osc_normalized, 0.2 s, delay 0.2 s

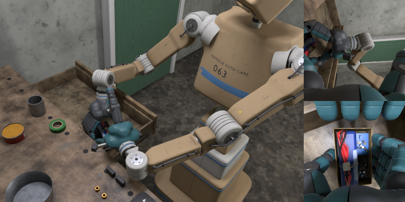R 524 -330 39, 29 29 -91, 91 -39 16, 86, tips 0 -59 180, 43 53 184, 14 53 184, -14 53 184, -43 53 184. L 540 -266 232, -34 -94 -1, -7 1 100, 156, tips 0 119 166, 43 -129 161, 14 -129 161, -14 -129 161, -43 -129 161. Camera 1010 329 961, -59 -48 -65, -68 73 7

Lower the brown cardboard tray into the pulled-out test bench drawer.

[0.000, 0.000, 0.000, 0.000, 0.000, 0.000, 0.09, 0.000, 0.000, 0.000, 0.000, 0.000, 0.000, 0.000, 0.000, 0.000, 0.000, 0.000, 0.000, 0.000, 0.000, 0.000, 0.000, 0.000, 0.000, 0.000, 0.000, 0.000, -1.00, 0.000, 0.008, -0.008, 0.000, 0.000, 0.000, 0.000, 0.000, 0.000, 0.000, 0.000, 0.000, 0.000, 0.000, 0.000]
